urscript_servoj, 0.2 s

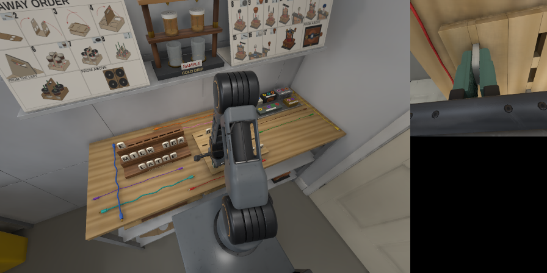R joints 14 41 130 -1 9 -103, 374 -76 43, 0 0 -100, 100 2 0, 7. Torso joints 543. Base. Camera 10 138 804, 57 -24 -79, -38 -92 0
servoj([0.2367, 0.7239, 2.2613, -0.0261, 0.1525, -1.7989])
rq_move(235)
set_torso([0.543])
set_base([0.000, 0.000, 0.0000])

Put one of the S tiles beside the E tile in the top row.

servoj([0.2350, 0.6778, 2.2764, -0.0219, 0.1830, -1.8015])
rq_move(254)
set_base([0.000, 0.000, -0.0003])
